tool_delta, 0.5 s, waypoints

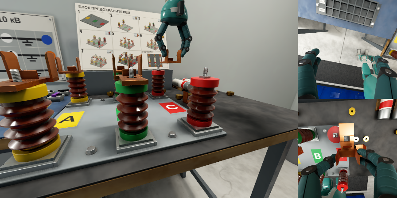R 83 -35 438, 2 100 0, 96 -2 29, 45, tips 0 -31 145, 12 32 146, -12 32 146. L -535 -153 60, 0 100 -1, 89 0 46, 126, tips 0 75 145, 12 -74 147, -12 -74 147. Base. Camera 145, 0 30 96, 100 0 0

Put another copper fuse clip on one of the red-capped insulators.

R506489496500501500486t500531487i500474492m500473492 L499500500500500500500 B500500500
